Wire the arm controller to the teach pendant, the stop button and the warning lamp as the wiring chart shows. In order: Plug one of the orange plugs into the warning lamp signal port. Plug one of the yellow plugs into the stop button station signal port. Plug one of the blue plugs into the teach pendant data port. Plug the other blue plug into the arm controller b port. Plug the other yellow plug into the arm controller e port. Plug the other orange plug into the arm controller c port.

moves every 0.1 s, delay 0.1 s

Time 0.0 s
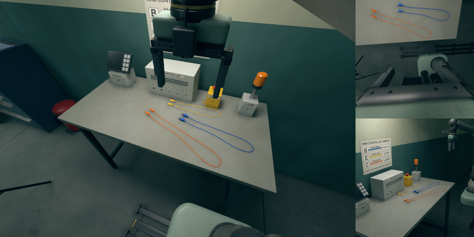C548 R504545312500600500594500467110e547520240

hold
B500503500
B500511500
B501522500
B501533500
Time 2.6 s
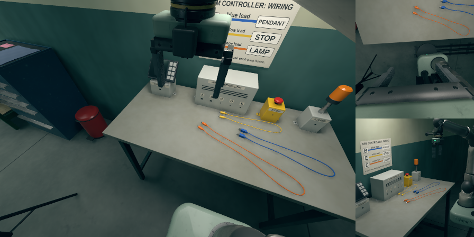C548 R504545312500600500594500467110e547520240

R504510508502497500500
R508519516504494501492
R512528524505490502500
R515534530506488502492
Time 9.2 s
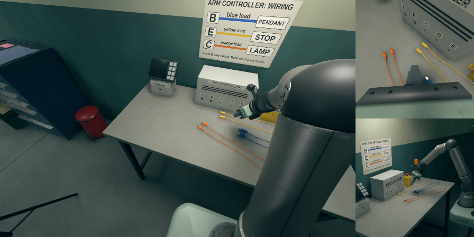C548 R581630373476585547590500544000e549530285

R550500488500511500500e510503505
R550501489500511500500
R550500489500511499500
R551500488500511499500
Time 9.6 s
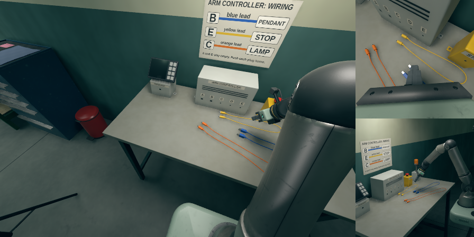C548 R603630367485585551596500529000e555531287

R550500488500511500500
R550500489500511500500
R551500488500511500500e515509511
R551500488500511500500
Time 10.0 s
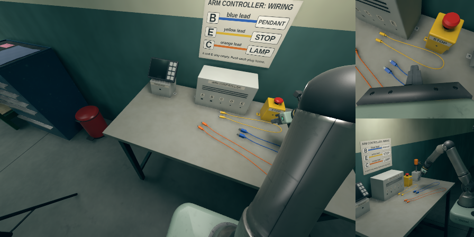C548 R625630362493585552599501512000e562535291

R550500489500511499500
R550500488500511499500
R550500488500511500500
R551500488501511500500e522515510
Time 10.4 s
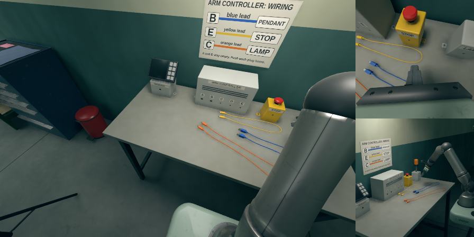C548 R648630356502585552600500495000e571540295

R551501489501511500500
R551501490500511499500
R550505494500512499500
R547511502500512500500
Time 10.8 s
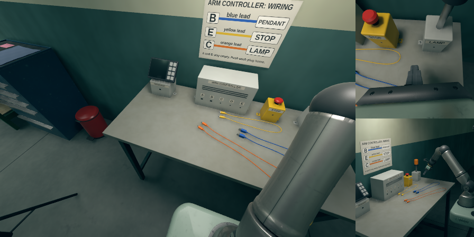C548 R670631352511585552598500478000e582548299

R537517511500510500500
R522520518500508499500
R510517518501506499500e504518515
R504511513501504499500e500511510
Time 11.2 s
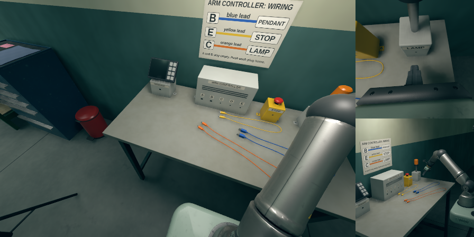C548 R682639358518585550594500466000e589559305

R501505506
R499501502500500500500
hold
hold
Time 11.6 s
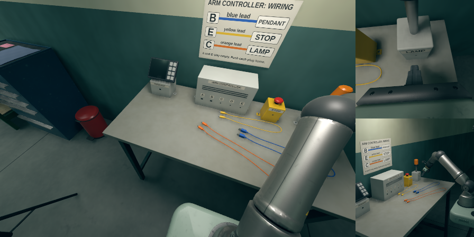C548 R682640359519585550594500465000e589560306

R496491491500497500510
R489482484500494500500
R472481487500492500500
R456488497500490500500
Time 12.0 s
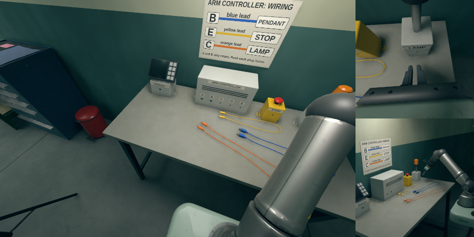C548 R676634355515585551596500472010e585553302

R448493504499488500500e471476492
R448497507499488500504e472481494
R447500511500488501500e474483493
R447500511500488501500
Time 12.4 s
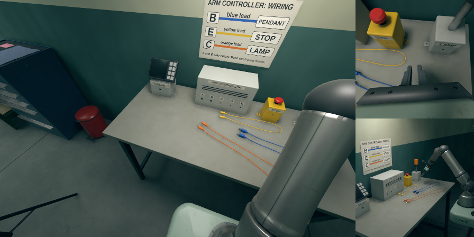C548 R653632358506585553599500490014e573543298

R447501510499489500500
R447501510499489500504
R447500510500488500500
R448500511500488501500
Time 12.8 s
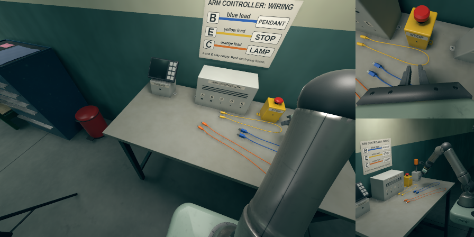C548 R629632363497585553600499507018e564536293

R447500511500488501500e480491493
R447500511500488500504
R448500510500489500500
R449500510499489501500
